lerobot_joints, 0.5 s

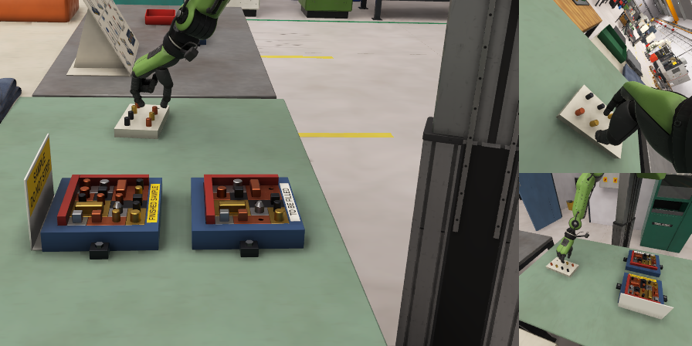R joints -62 58 51 -8 118, -83 -734 62, -24 -5 -97, 26 -97 -1, 20, tips 15 22 124, 15 72 126, 6 43 74, -10 40 66. Torso joints 933. Base. Camera 1334 -66 558, -88 -26 -39, -29 96 4
{"j1.pos": -61.9, "j2.pos": 57.5, "j3.pos": 50.8, "j4.pos": -8.4, "j5.pos": 117.7, "grip.pos": 21, "thumb_x.pos": 14.9, "thumb_y.pos": 22.2, "thumb_z.pos": 124.4, "index_x.pos": 15.0, "index_y.pos": 71.6, "index_z.pos": 125.5, "middle_x.pos": 6.5, "middle_y.pos": 43.1, "middle_z.pos": 74.0, "ring_x.pos": -9.8, "ring_y.pos": 40.1, "ring_z.pos": 66.0, "t1.pos": 933.4, "forward.pos": 0.0, "left.pos": 0.0, "turn_left.pos": 0.0}

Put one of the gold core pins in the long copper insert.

{"j1.pos": -55.7, "j2.pos": 54.6, "j3.pos": 45.6, "j4.pos": -6.2, "j5.pos": 111.1, "grip.pos": 11, "thumb_x.pos": 14.9, "thumb_y.pos": 28.9, "thumb_z.pos": 124.4, "index_x.pos": 15.0, "index_y.pos": 63.1, "index_z.pos": 125.6, "middle_x.pos": 6.4, "middle_y.pos": 43.4, "middle_z.pos": 73.6, "ring_x.pos": -9.8, "ring_y.pos": 40.3, "ring_z.pos": 65.6, "t1.pos": 933.4, "forward.pos": 0.0, "left.pos": 0.0, "turn_left.pos": 0.0}
